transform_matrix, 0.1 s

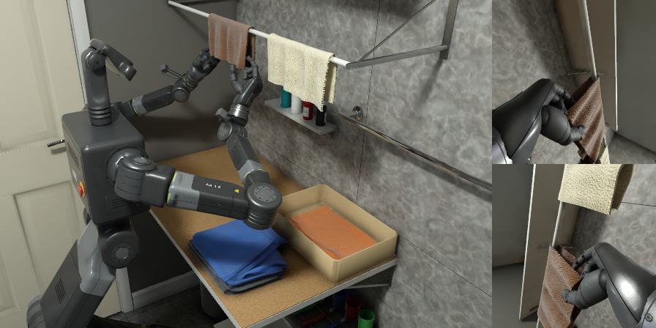R 442 -18 1397, 9 77 64, 74 -48 47, 25, tips 15 19 125, 15 74 125, 6 43 75, -10 40 66, -22 39 60. L 442 209 1386, -4 -86 50, -76 -30 -58, 24, tips 15 -19 124, 15 -74 125, 6 -43 74, -10 -40 66, -22 -39 60. Base. Camera -264 -1283 1806, 44 77 -46, 87 -50 -1
right matrix: -0.669 0.737 0.095 0.442 -0.424 -0.483 0.766 -0.018 0.611 0.472 0.635 1.397; gripper: 0.025; thumb: 0.015 0.019 0.125; index: 0.015 0.074 0.125; middle: 0.006 0.043 0.075; ring: -0.010 0.040 0.066; little: -0.022 0.039 0.060
left matrix: -0.646 -0.762 -0.044 0.442 0.408 -0.296 -0.864 0.209 0.645 -0.576 0.502 1.386; gripper: 0.024; thumb: 0.015 -0.019 0.124; index: 0.015 -0.074 0.125; middle: 0.006 -0.043 0.074; ring: -0.010 -0.040 0.066; little: -0.022 -0.039 0.060
base: 0.000 0.000 0.000

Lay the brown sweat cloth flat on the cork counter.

right matrix: -0.669 0.737 0.095 0.444 -0.424 -0.483 0.766 -0.019 0.611 0.473 0.635 1.396; gripper: 0.015; thumb: 0.015 0.028 0.125; index: 0.015 0.066 0.125; little: -0.021 0.039 0.060
left matrix: -0.646 -0.762 -0.044 0.443 0.408 -0.296 -0.864 0.209 0.645 -0.576 0.502 1.385; gripper: 0.016; thumb: 0.015 -0.027 0.124; index: 0.015 -0.066 0.125; ring: -0.010 -0.040 0.067; little: -0.021 -0.039 0.060
